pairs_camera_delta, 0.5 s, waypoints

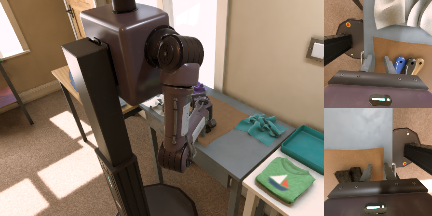R 179 138 1127, 10 80 59, -78 43 -45, 36. L 68 63 1245, 10 81 58, 79 -42 45, 36. Base. Camera 1613, -10 -80 -59

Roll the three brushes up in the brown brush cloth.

R: position x=+0 y=+1 z=+1 rotation rx=+0.1 ry=+0.0 rz=+0.0 | L: position x=+0 y=+4 z=+2 | base forward=+0 left=+0 turn_left=+0.0
